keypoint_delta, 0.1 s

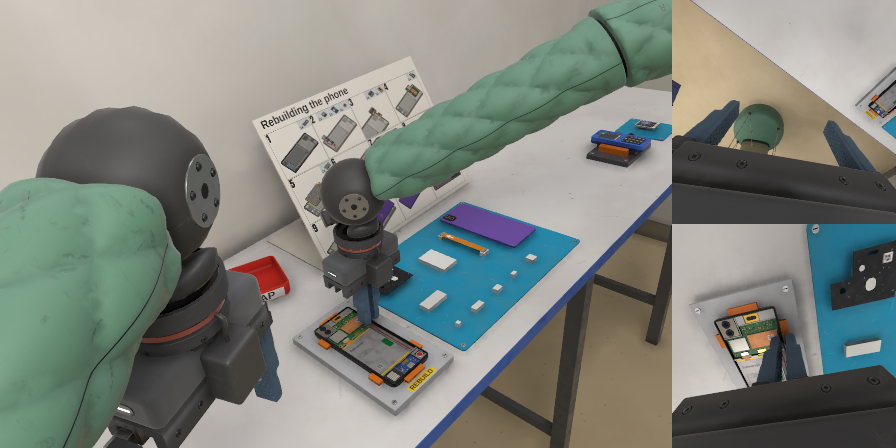R -19 540 630, 0 100 0, 73 0 69, 7. L -122 325 248, 0 100 0, 41 0 91, 110. Camera 569, -7 51 86, 99 13 0

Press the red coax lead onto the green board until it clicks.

R500506500497500497504499503 L499501501500500499501500499
